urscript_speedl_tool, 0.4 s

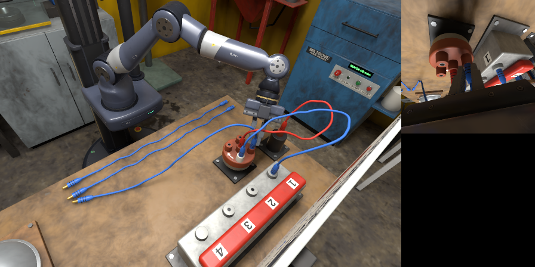R 204 533 458, -17 81 -56, 95 0 -30, 14. Base. Camera 661, 5 74 67, 100 -7 0

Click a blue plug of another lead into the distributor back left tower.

speedl(in_tool([0.000, 0.000, 0.000, 0.00, 0.00, 0.00]), a=5)
rq_move(254)
set_base([0.000, 0.000, 0.000])
